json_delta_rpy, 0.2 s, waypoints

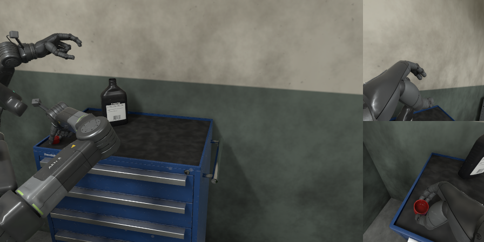R 299 341 982, -37 35 -86, 70 71 -1, 32, tips 15 23 124, 24 71 125, 6 70 125, -10 40 58, -22 41 53. L 418 318 1340, 79 -51 -33, -59 -55 -59, 56, tips 15 -11 125, 23 -82 125, 7 -82 125, -10 -40 66, -21 -39 60. Camera 125 -847 1540, 52 76 -40, 83 -56 2

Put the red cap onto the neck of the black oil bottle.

{"right": {"position": {"x": 7.0, "y": -5.1, "z": 22.6}, "rotation": {"roll": 1.0, "pitch": 3.7, "yaw": -1.3}, "grip": 0.18, "thumb": {"thumb_x": 1.9, "thumb_y": 17.9, "thumb_z": -4.8}, "index": {"index_x": -1.2, "index_y": -9.0, "index_z": -2.1}, "middle": {"middle_x": -0.3, "middle_y": -8.1, "middle_z": -3.0}, "ring": {"ring_x": 0.0, "ring_y": 0.9, "ring_z": -1.2}, "little": {"little_x": 0.1, "little_y": 0.8, "little_z": -0.9}}, "left": {"position": {"x": 0.1, "y": 0.0, "z": 0.0}, "grip": 0.59, "thumb": {"thumb_x": 0.1, "thumb_y": 0.0, "thumb_z": 0.1}, "index": {"index_x": 0.0, "index_y": -0.1, "index_z": 0.0}, "middle": {"middle_x": 0.0, "middle_y": -0.1, "middle_z": 0.0}, "ring": {"ring_x": 0.0, "ring_y": 0.4, "ring_z": -0.9}, "little": {"little_x": 0.3, "little_y": 0.0, "little_z": 0.2}}}
